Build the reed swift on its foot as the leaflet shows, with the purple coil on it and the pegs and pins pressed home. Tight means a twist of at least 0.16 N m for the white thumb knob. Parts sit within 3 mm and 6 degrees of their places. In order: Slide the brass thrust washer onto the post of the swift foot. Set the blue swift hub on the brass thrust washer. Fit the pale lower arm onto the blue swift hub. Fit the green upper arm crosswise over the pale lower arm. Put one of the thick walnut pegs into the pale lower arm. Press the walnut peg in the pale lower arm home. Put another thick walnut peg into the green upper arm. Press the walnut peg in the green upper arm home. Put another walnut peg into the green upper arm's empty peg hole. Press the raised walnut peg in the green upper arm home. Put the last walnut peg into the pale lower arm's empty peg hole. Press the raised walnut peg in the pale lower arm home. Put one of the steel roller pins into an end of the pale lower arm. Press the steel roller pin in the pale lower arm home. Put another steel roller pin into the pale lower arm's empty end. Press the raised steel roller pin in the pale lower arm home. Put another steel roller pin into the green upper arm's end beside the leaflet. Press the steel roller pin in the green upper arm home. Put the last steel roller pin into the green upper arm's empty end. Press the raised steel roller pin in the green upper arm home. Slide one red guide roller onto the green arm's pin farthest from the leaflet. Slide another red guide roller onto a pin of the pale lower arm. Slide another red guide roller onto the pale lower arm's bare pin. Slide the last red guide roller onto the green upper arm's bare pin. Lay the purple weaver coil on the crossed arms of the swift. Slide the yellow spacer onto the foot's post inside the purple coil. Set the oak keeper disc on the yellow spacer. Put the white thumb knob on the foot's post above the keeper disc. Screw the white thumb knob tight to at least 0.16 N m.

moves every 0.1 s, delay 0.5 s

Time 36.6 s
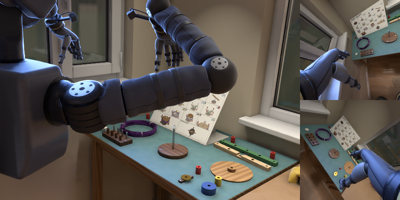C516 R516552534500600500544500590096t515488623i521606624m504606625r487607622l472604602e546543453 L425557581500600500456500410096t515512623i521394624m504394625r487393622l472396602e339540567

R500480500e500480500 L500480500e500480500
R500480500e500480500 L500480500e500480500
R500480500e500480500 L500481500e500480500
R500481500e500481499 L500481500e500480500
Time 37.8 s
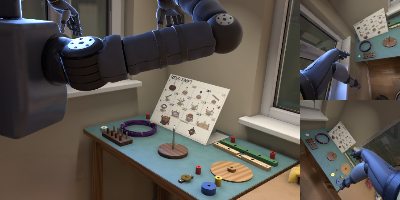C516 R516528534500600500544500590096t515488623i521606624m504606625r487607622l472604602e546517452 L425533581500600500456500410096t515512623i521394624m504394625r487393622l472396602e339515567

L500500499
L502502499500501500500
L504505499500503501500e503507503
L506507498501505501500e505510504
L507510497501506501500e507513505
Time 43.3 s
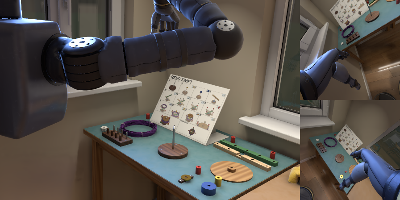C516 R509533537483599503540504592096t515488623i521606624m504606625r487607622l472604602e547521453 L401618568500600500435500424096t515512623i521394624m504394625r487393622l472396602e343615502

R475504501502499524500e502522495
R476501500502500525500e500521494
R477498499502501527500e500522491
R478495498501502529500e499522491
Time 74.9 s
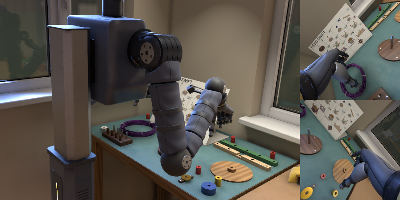C516 R571619555499600500550501587066t515490624i515599625m507544574r490540566l479539560e526616480 L501619639500600500411500455066t515510624i515401625m506456574r490460566l479461560e421615600

R471536482504488512500t500503500e476490476 L459520503500482500500t500490500i500512500e467485462
R472537483505488512500t500503500e480491481 L459521502500482500500t500489500i500512500e464480468
R475535485505489511500i500496500l500500499e486492484 L459522502500482501500t500491500i500506500e463476473
R481532488503491510500t501516498i502483497m500500498r500500498l500500498 L460523502500482501500t500490500i500505500e466475478
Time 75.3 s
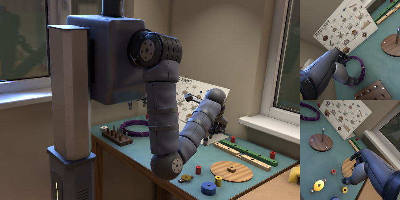C516 R564626551490599503542502591045t515504625i515584626m507544574r490540566l479539560e518614471 L492623639500600500418500443045t515496625i515416626m506456574r490460566l479461560e412614591

R487528492502493508500t500503500i500497500m499500500r500500499l500500499 L464523502500484500500t500490500e474477479
R493522496502496504500t500498500i500506500m500500501 L472522501501486500500t501490497i502514496m500500499r500500499l500499499e481482485
R498515499501498501500i499511501m500500501r500500501l500500501 L479521501501488501500t500498500i500501500m500500501r499500500l500499500e490489489
R499508500500499501500 L488518500500493501500t499499500m500500501r499500500
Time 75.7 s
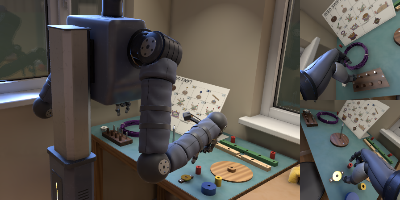C516 R549644542469595506523501597036t515511625i515581626m507544574r490540566l479539560e508610460 L472632639501600500439500421023t515482625i515433626m506456574r490460566l479461560e398608574

L497514500r500500501
L500508500t500499500
L501502500500500500500
hold
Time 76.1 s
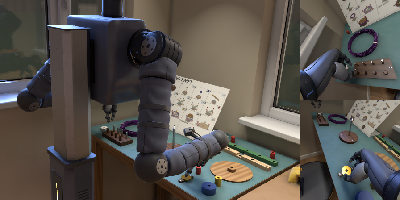C516 R544655539460592506514500599031t515515624i516578625m506544574r490540565l478539559e506609457 L457642640500600500459500409006t516470623i516442624m506456574r490460566l479461559e386598565

L500500500
hold
hold
R500505499
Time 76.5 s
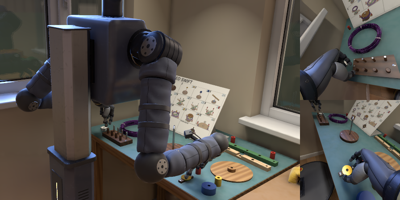C516 R544656539459591506513500599034t515513624i515581625m506544574r490540566l478539560e507609458 L455647640500600500463500407010t515471624i515436626m506456575r490460566l479461560e386597563

R500510499
R499512499
R500511500
R500508500
hold
R500500500
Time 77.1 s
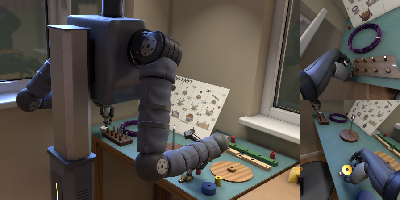C516 R544658539460591505513500599034t515513624i515581625m506544574r490540566l478539560e507609458 L455647640500600500463500407010t515471624i515436626m506456575r490460567l479461560e386597563

hold
Rt500506500i500496500
Ri500495500
Rt500506500i500495500
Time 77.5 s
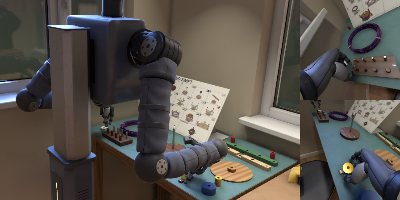C516 R544662539459591505513500599034t515513624i515581625m506544574r490540566l478539560e506609458 L455647640500600500463500407010t515471624i515436626m506456575r490460567l479461560e386597563

Rt500504500i500495500
Rt500504500i500495500
Rt500504500i500495500
Rt499500500i500499500
Rt500504499i500496499m500500499r500500499l501500499
Rt501508498i501491498m500500497r500500497l501500497
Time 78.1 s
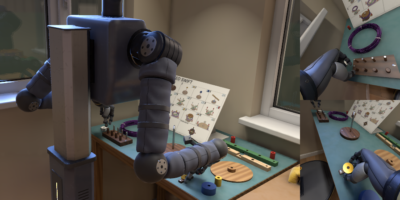C516 R544661539459591505513500599027t515518624i515577625m506544574r490540566l478539560e506609458 L455647640500600500463500407010t515471624i515436626m506456575r490460567l479461560e386597563

hold
Rt501508499m500500497r500500497l501500497
Rt500508499m500500497r500500497l501501497
Rm500500497
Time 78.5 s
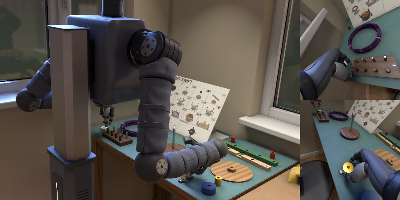C516 R544661539459591505513500599023t515521625i515573626m506544574r490540566l478539560e506609458 L455647640500600500463500407010t515471624i515436626m506456575r490460567l479461560e386597563

Rm500500497r500500497l500500498
Rm500500497r500501497l500500498
R500499500
R500494500t501508499m500500497r500501498l500501498
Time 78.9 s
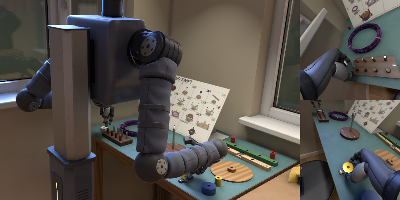C516 R544662539459591505513500599020t515522624i515571625m506544571r490540563l479539557e506609458 L455647640500600500463500407010t515471624i515436626m506456575r490460567l479461560e386597563

R500489501
R499483507
R499478514m500501498r499501499l500501499
R499474525
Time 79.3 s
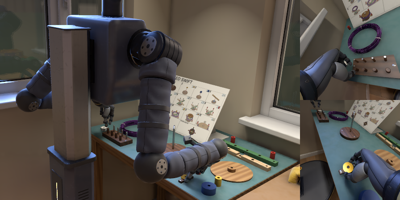C516 R544662539459591505513500599020t515522624i515571625m506544567r490540559l479540554e506609458 L455647640500600500463500407010t515471624i515436626m506456575r490460567l479461560e386597563

R498473535e510511524 L500500500
R497473542t502508499r500501499e512513532
R496474545e514513536
R497475545e518511536
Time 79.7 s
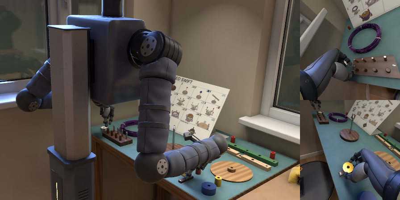C516 R544658539460591505513500599020t515522624i515571625m506544564r490541558l479541552e507609458 L455647640500600500463500407010t515471624i515436626m506456575r490460567l479461560e386597563

R497475545e527507531
R497477545e529504531
R498479542e531501529
R497482537e524499527
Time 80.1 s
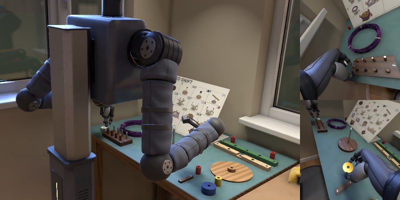C516 R542645554460591505513500599021t515522624i515571625m506545563r490542557l478541551e511613468 L455647640500600500463500407010t515471624i515436626m506456575r490460567l479461560e386597563

R498485530501501500500e520498522
R498489522e517498515
R499493514e513498509
R499496506e506498505
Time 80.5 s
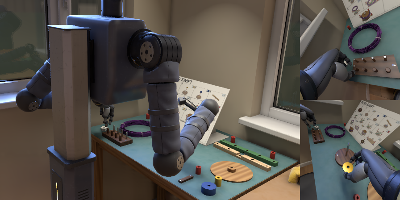C516 R540635574460591505513500599021t516522625i515572625m506545563r490542556l478541551e522617483 L455647640500600500463500407010t515471624i515436626m506456575r490460567l479461560e386597563

R500499501
R500500500
hold
hold
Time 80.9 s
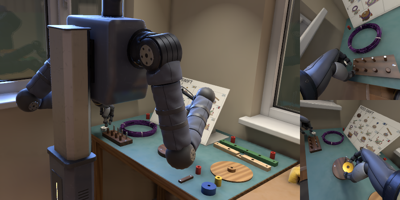C516 R539629587460591506514500599021t516522625i515572625m506545563r490542556l478541551e531616493 L455647640500600500463500407010t515471624i515436626m506456575r490460567l479461560e386597563

hold
hold
R498500503e504499502
R497500508e508497503
R496500513499500501500e511496507
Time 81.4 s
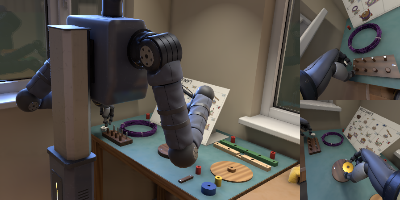C516 R539627590460591506514500599021t516522625i515572625m506545563r490542556l478541551e533616494 L455647640500600500463500407010t515471624i515436626m506456575r490460567l479461560e386597563

R495500516e509497511
R495501517e510497511
R495501516e512496508
R497503510e507497504
R499506503e501500500
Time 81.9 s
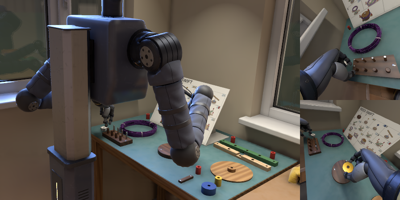C516 R538627591459591506514500599021t516522625i515572625m506545563r490542556l478541551e534615495 L455647640500600500463500407010t515471624i515436626m506456575r490460567l479461560e386597563

R499506500
R499505500
R500505500
R500506500
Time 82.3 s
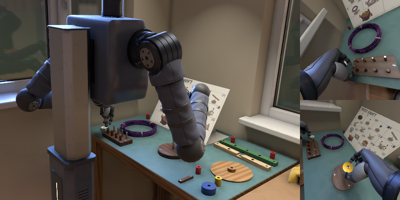C516 R536628599459591505514501599021t516522625i515572625m506545563r490542556l478541551e539614499 L455647640500600500463500407010t515471624i515436626m506456575r490460567l479461560e386597563

R500507500
R501507500
R501506499
R500506499
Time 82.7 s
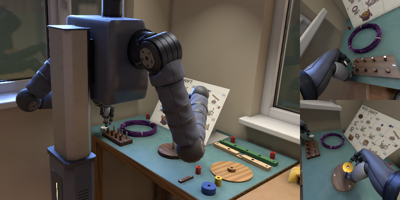C516 R535630599459591505514501599021t516522625i515572625m506545563r490542556l478541551e539614499 L455647640500600500463500407010t515471624i515436626m506456575r490460567l479461560e386597563

R500507500
R500509500
R500513500
R500516500
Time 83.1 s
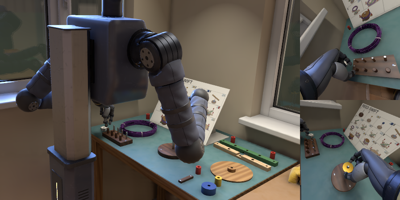C516 R535633599459591505514501599021t516522625i515572625m506545563r490542556l478541551e538614499 L455647640500600500463500407010t515471624i515436626m506456575r490460567l479461560e386597563

R500520500
R500524500
R500526500
R500526500
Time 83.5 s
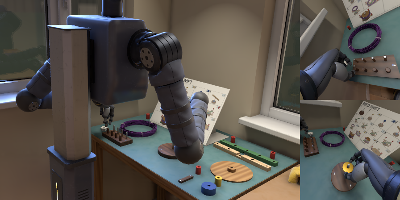C516 R535637599459591505514501599021t516522625i515572625m506545563r490542556l478541551e538614498 L455647640500600500463500407010t515471624i515436626m506456575r490460567l479461560e386597563

R500522499
R499518499
R499513500
R500509500
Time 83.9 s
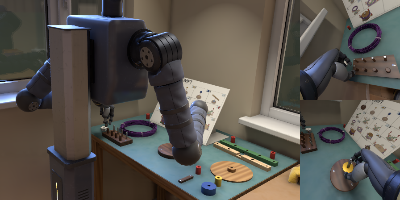C516 R535647599459591505514501599021t516522625i515572625m506545563r490542556l478541551e536615496 L455647640500600500463500407010t515471624i515436626m506456575r490460567l479461560e386597563

hold
R500501500t500508498r500501500
hold
hold
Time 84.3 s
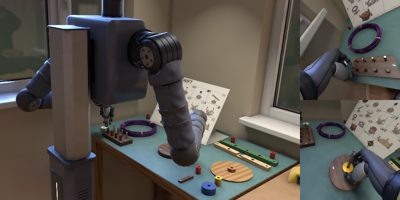C516 R535656599459591505514501599021t516523625i515572625m506545563r490542556l478541551e534615496 L455647640500600500463500407010t515471624i515436626m506456575r490460567l479461560e386597563

hold
Rt499504499i500496499
Rt500500501i500501500
R500502500500500501500t500498500i500502500
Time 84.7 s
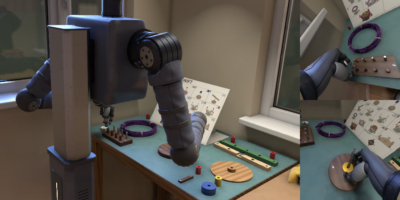C516 R535658599459591505514501599021t516522624i515572625m506545563r490542556l478541551e534615496 L455647640500600500463500407010t515471624i515436626m506456575r490460567l479461560e386597563

Rt500497500i500503500
Rt500496500i500503500
Rt500490500i500508500m500499503r500499502l500499501
Rt499482500i500517500m500499507r500500504l501497503
Rt498481499i500518500m500498507r500499504l500498505
Rt498485499i500516500m500500506r500497504l500499503
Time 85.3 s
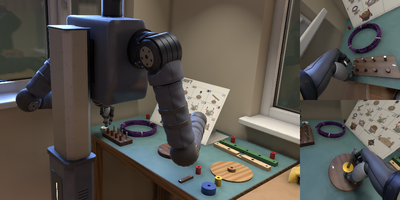C516 R535658599458591505514501599022t516522625i515573625m506545563r490543556l478541551e534615496 L455647640500600500463500407010t515471624i515436626m506456575r490460567l479461560e386597563

Rt498491499m500500505r500498504l500500502
Rt498497500i499503500r500499505l501500504
R500500500t499507501i499492501
Rt500514501i500486501m500500497r500501499l501501500
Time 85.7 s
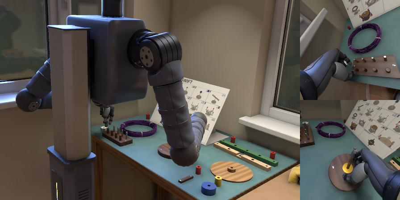C516 R535658599458591505514501599029t517516624i516577625m506544564r490542557l478541552e534616496 L455647640500600500463500407010t515471624i515436626m506456575r490460567l479461560e386597563

Rr500500497l501500497
R500499499m500500497r500500497l501500497
R500494499t500507500i500493500m500500497r500500497l500500498
R505486499t499494500i499505499m500500504r500500502l500500502
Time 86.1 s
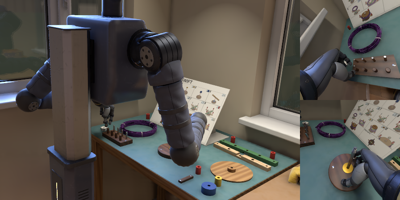C516 R535658599458591505514501599055t515499624i516595625m506543573r490540564l478539557e534616496 L455647640500600500463500407010t515471624i515436626m506456575r490460567l479461560e386597563

R513480498r500501503l500499503
R516480489500503499500r500500504
R514481473500508499500i500502500l500500502
R511485459499512499500e488499459
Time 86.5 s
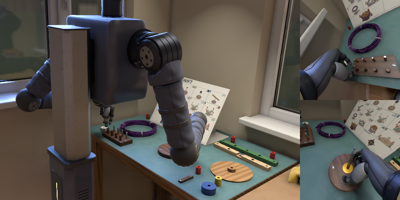C516 R535657599458591505514501599036t516512625i516583626m506543570r490540563l479539556e534616496 L455647640500600500463500407010t515471624i515436626m506456575r490460567l479461560e386597563

R510490452499514499500
R511494450499515499500
R512496450499514499500
R512498450499514499500
